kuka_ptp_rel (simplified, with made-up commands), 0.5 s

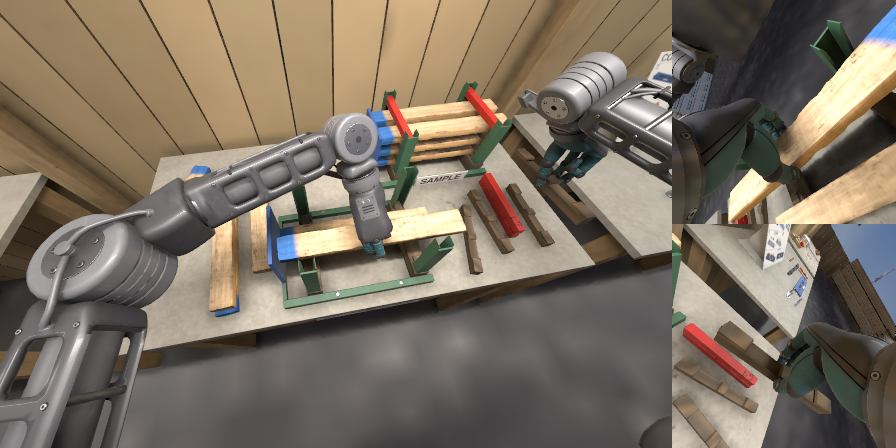R joints 122 68 -119 91 69 -114 99, 477 -548 213, -25 1 -97, 0 -100 0, 17, tips 15 30 124, 23 62 125, 6 62 125, -10 43 56. L joints 92 4 -86 74 124 -88 -117, 434 -132 165, 13 -33 -93, 99 0 14, 50, tips 15 -12 124, 24 -77 126, 7 -77 126, -10 -43 55. Torso joints 317. Base. Head -10 60. Camera 225 -11 604, 49 -9 -87, -17 -98 0

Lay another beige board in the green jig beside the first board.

R: PTP_REL {A1 -0.35, A2 0.05, A3 0.46, A4 -0.04, A5 -0.17, A6 -0.12, A7 -0.08}
R: GRIP(1.9)
R: SET_middle({middle_x 0.4, middle_y 0.6, middle_z 1.5})
L: PTP_REL {A1 -5.41, A2 -0.11, A3 -3.87, A4 -0.58, A5 -3.79, A6 4.42, A7 -3.42}
L: GRIP(35.2)
L: SET_thumb({thumb_x -1.5, thumb_y -1.5, thumb_z -0.8})
L: SET_index({index_x 1.0, index_y -0.6, index_z -0.7})
